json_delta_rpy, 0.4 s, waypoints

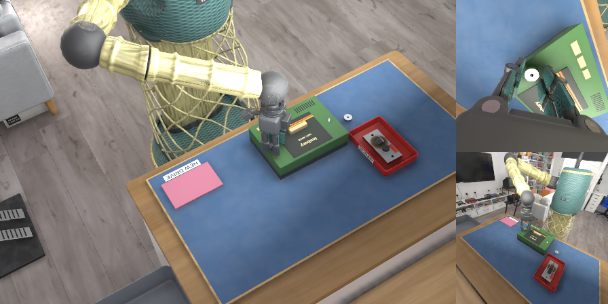R 754 -98 101, 0 0 -100, -59 81 0, 35. Camera 1656 -652 1429, -56 25 -79, 51 85 -9

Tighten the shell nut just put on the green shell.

{"arm": {"position": {"x": 0.0, "y": -0.8, "z": -0.2}, "grip": 0.14}}
